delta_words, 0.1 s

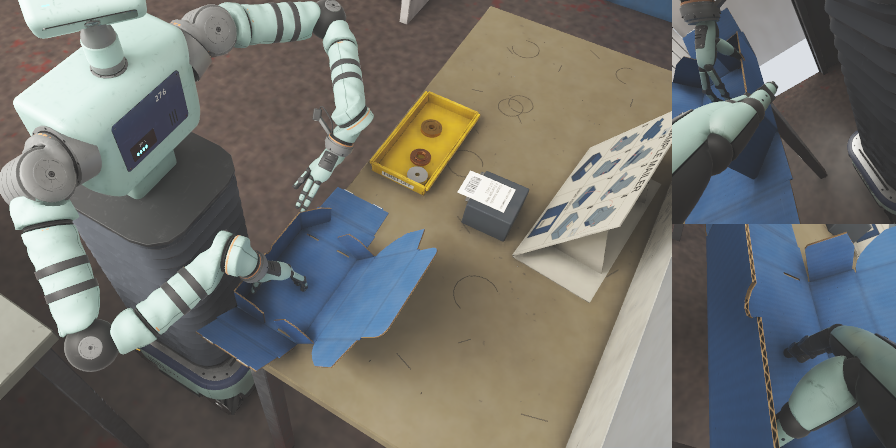R -126 1144 614, -11 99 -3, 97 11 21, 81, tips 13 -10 103, 18 89 104, 1 98 103. L -46 1103 867, -21 96 17, 40 -8 92, 22, tips 46 -87 62, 23 -121 81, 7 -123 92. Base. Camera 2063, 0 83 56, 100 0 0

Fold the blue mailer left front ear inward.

R left 1 down 4 away 1 tipleft 1t500500500i500500500m504496502 L left 14 up 12 near 27 tipaway 9 cw 2 tipright 1 open 3t500500500i500500500m496494493 B500500500
